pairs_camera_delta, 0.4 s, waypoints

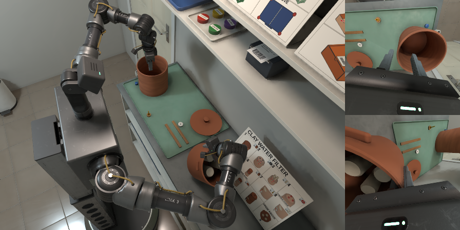R 166 160 1236, -33 4 94, -42 -90 -11, 8. L -134 -293 1479, -2 58 81, -24 -79 56, 47. Base. Camera 1317, 1 -58 -81

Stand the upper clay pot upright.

R: position x=-74 y=-7 z=+55 rotation rx=-15.9 ry=+0.7 rz=-22.6 grip=-8 | L: position x=-4 y=-1 z=+1 rotation rx=-0.1 ry=+0.2 rz=-0.1 | base forward=+0 left=+0 turn_left=+0.0
